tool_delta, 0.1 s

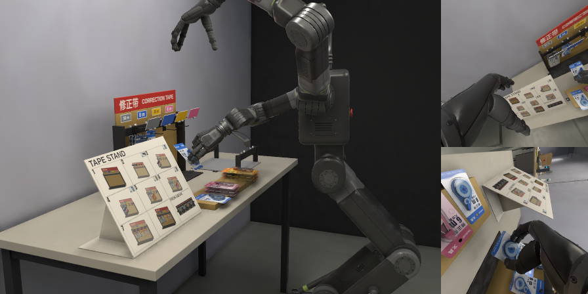R -100 392 1774, -65 71 27, -41 -4 -91, 44, tips 15 17 124, 24 75 125, 6 75 125, -10 42 56, -22 42 51. L -74 -25 1453, 0 100 0, 97 0 -26, 96, tips 15 12 123, 21 -106 124, 4 -106 125, -13 -107 122, -28 -104 102. Base. Camera 542, 0 19 98, 100 1 0

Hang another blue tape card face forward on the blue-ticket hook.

R473486515499480500485t502526494i499487497m500487496r500500500l501499501 L500500500 B500500500
